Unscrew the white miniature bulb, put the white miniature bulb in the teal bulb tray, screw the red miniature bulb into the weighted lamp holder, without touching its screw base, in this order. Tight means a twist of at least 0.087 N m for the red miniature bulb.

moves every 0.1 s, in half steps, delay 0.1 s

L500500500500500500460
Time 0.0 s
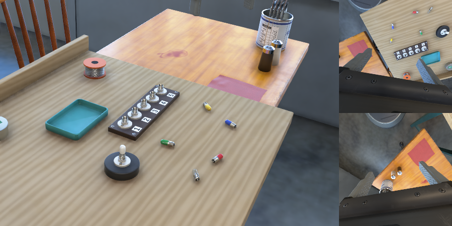C533 R607564511500600500414500450110e672471498 L530566438500600500414500450110e540482376

L495504493500514500460
L487510483500538500460
L475518469500566500460
L463524455500590500460
L458528448500604500463
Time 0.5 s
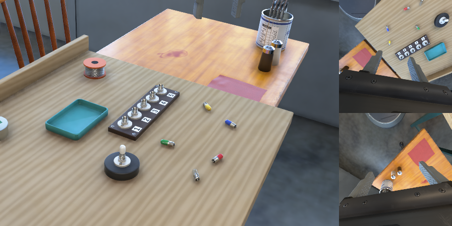C533 R607564511500600500414500450110e672471498 L527569434500600500402500479056e539484374

L457530446500612500500
L457532446500614502500
L457532446500614502500e509506471
L455530445500614502500e512500476
L455528445500614502500e508504477
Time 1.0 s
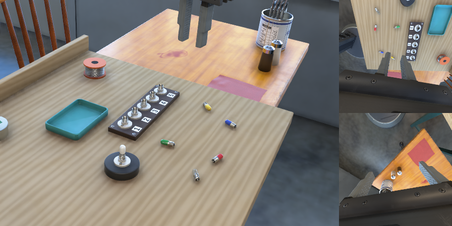C533 R607564511500600500414500450110e672471498 L516577420501600501426500567026e538490364

L457530446500614502500
L457530446500614502500
L454530447500614502500
L455530445500616502500
L457532446500616502500
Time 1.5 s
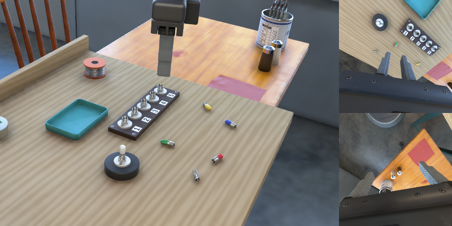C533 R607564511500600500414500450110e672471498 L505584407500600501515499599026e539493359

L458532448500614502500
L460532450500614502500
L461532455500614502500
L468536460498614502500
L475540467498614502500
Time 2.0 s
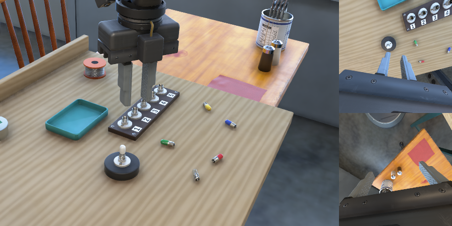C533 R607564511500600500414500450110e672471498 L495593395500600501590500543026e538495357

L481546478500614500500
L490550488500614500500
L497548495500600500500
L500538500500580502500
L500524500500552502500
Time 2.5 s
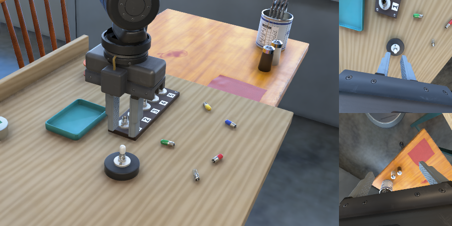C533 R607564511500600500414500450110e672471498 L491604391500600500589500455026e534498360

hold
L502502500500506500500
hold
hold
L500506500500514500495
L500512500500528500500
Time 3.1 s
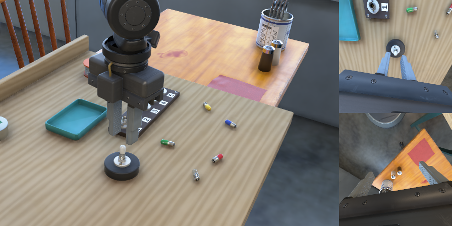C533 R607564511500600500414500450110e672471498 L491606391500600500580500441026e533498361

L500520500500538500500
L498522498500540500500
L498524500500534500500
L500520500500524500500
L502512500500514500500
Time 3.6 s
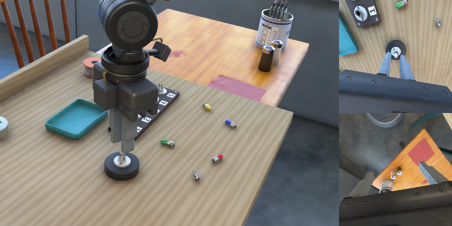C533 R607564511500600500414500450110e672471498 L491611391500600500560500420021e531500363

hold
hold
L500498500500498500479
hold
hold
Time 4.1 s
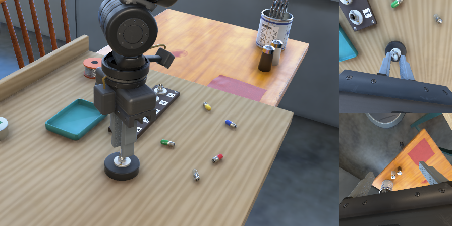C533 R607564511500600500414500450110e672471498 L491613391500600500556500417017e531501363

hold
L500500500
L500506500
L500510500500498500500
L500510500500484500500
L500510500500466500500
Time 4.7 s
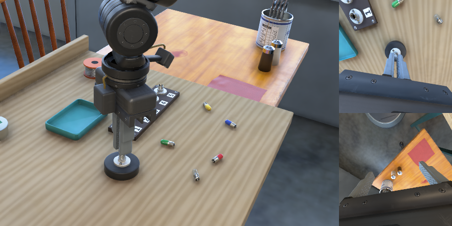C533 R608564511500600500414500450110e672471498 L491613391500600500557500418008e531501363

L500510500502442500500
L500510500502422500500
L500508500502402498500
L500508500500388498500
L500508502500380498500
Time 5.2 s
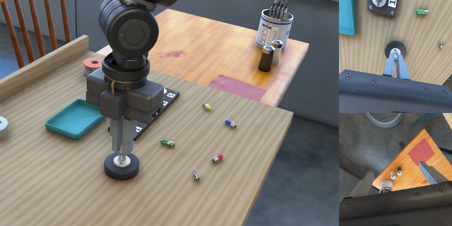C533 R608564511500600500414500450110e672471498 L491613391500600500594500465008e531504360

L500506500500378500500
L500506500500376500500
L500504500500378500500
L500504500500378500500
L500502500500378500500
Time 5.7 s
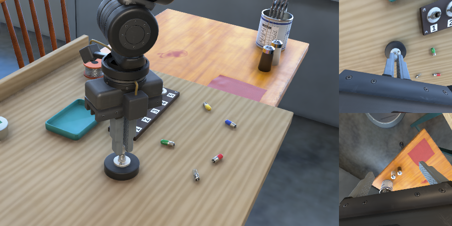C533 R607564511500600500414500450110e672471498 L491613391500600500578500562008e530509355

L500502500500378500500
L500502500500378500500
L500502500500378500500
L500502500500378500500
L500502500500376500500
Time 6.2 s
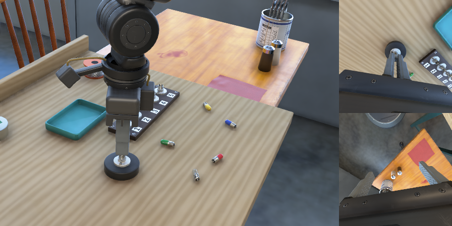C533 R607564511500600500414500450110e672471498 L491613391500600500486500599008e530515351

L500502500500378500500
L500504500500378500500
L500504500500378500500
L500504500500378500500
R500500500 L500504500500376500500
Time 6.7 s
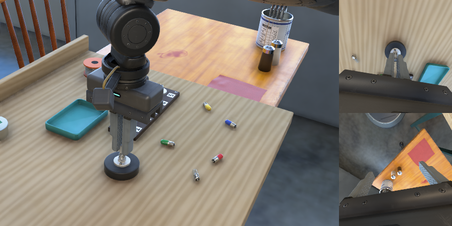C533 R607564511500600500414500450110e672471498 L491613391500600500408500539008e530520349

L500504500502376500500e500504498
L500504500502378500500e502496500
L500504500500380500500
L500504500500378498500
L500504500500378498500e500496502
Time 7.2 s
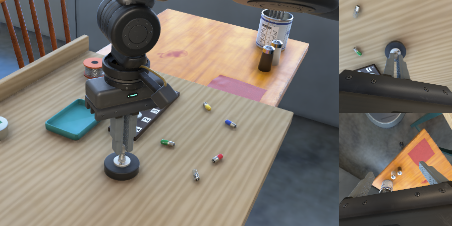C533 R608564511500600500414500450110e672471498 L491613391500600500420499440008e530521348

L500502500502378500500
L500502500500380500500
L500500500500386500511
L500500500500422498500
hold
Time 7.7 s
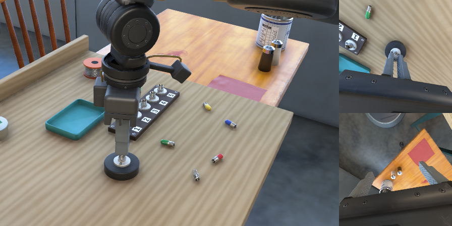C533 R607564511500600500414500450110e672471498 L491613391500600500506500400018e530522348

hold
hold
hold
hold
L500500500500546502500
L500500500500592502500
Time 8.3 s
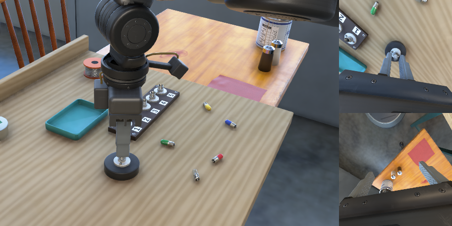C533 R607564511500600500414500450110e672471498 L491613391500600500513500401019e529523347

L500498500500618500500
L502498500500620500500
L500498500500620500500
L500500500500620500500
L500500500500620500500
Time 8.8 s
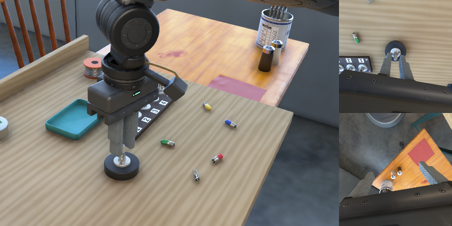C533 R607564511500600500414500450110e672471498 L491613391500600500430500429019e530519349

L500498500500622502500
L502498500500622502500
L502498500500622502500
L500498500500620500500
L500500500500620500500
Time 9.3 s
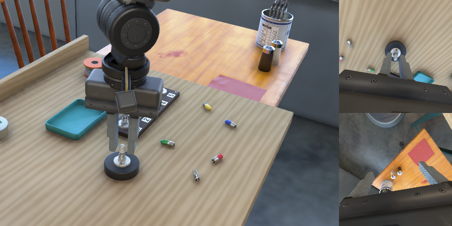C533 R607564511500600500414500450110e672471498 L491613391500600500403500524019e530514351

L500500500500620500500e501474518
L500500500500620502500
L500498500500620502500
L502498500500620500500
L502498500500620500500
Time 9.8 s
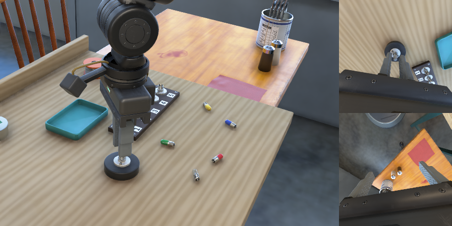C533 R607564511500600500414500450110e672471498 L491613391500600500471500596019e531508355

L500500500500620500500
L500500500500620500500
L500498500500620500500
L500498500500622500500
L500498500500620502500
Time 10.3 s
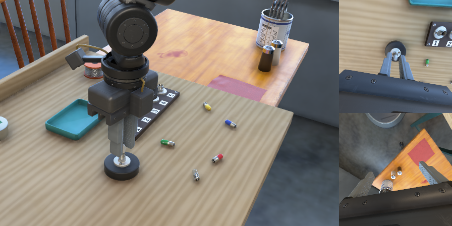C533 R607564511500600500414500450110e672471498 L491612391500600500567500574019e531503360

L500500500500622502500
L502500500500620500500
L502500500500622500500e500476533
L500498500500622500500
L500498500500622500500
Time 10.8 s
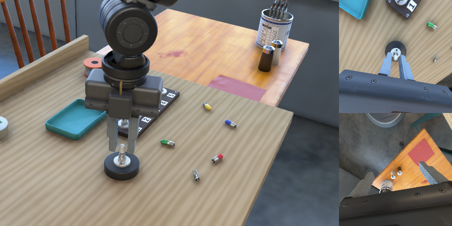C533 R607564511500600500414500450110e672471498 L491613391500600500598500480019e531498367

L500498502500614500500
L500498500500574500500
hold
L502500500500506500500
L500500500500500500492
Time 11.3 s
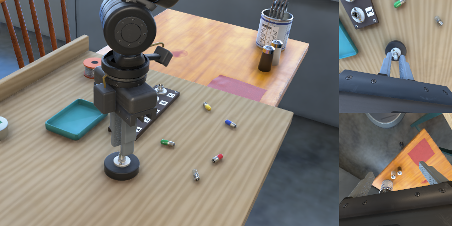C533 R607564511500600500414500450110e672471498 L491612391500600500559500419019e531494373

hold
hold
L502500500500500500495
hold
L502500500500500500497
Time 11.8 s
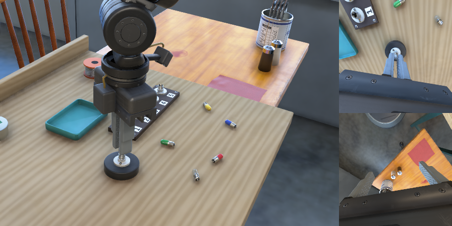C533 R607564511500600500414500450110e672471498 L491612391500600500558500419009e531494373

hold
L502500500500500500497
hold
L500500500500500500497
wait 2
L500500500500454500500
L500502500500408500500
L500504500500382500500
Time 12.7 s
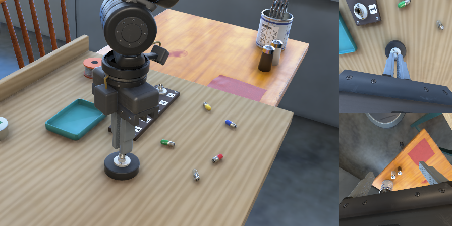C533 R607564511500600500414500450110e672471498 L491612391500600500573500431009e531495372

L500506500502380500500
L500506500502376500500
L500506500502376500500
L500506500500378500500
L500506500500380500500
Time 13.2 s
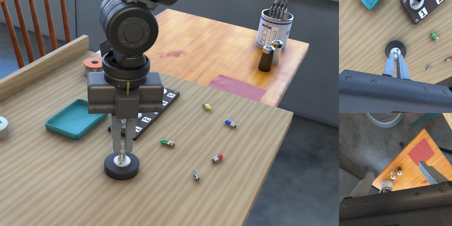C533 R608564511500600500414500450110e672471498 L491612391499600500596500528009e531499364

L500506500500380500500
L500506500502378500500
L500506500502378500500
L498506500502380498500
L498506500500378498500
